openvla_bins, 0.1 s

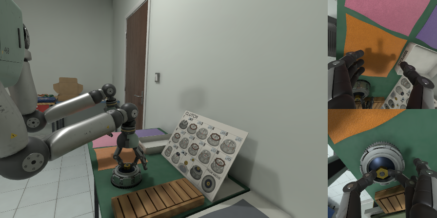R -159 242 724, -7 98 17, 99 4 16, 21, tips 0 -20 145, 23 78 145, 0 18 146, -23 78 145. L -269 122 966, 12 95 28, 72 -28 64, 86, tips 0 52 145, 23 -50 146, 0 -51 146, -23 -51 147. Base. Camera 458, 7 -98 -19

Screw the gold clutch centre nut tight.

128 128 128 128 132 129 12 128 128 128 128 128 128 128 128 128 128 128 128 128 128 128 128 128 128 174 128 128 128 128 128 128 128 128 128 128 128 128 128 128 128
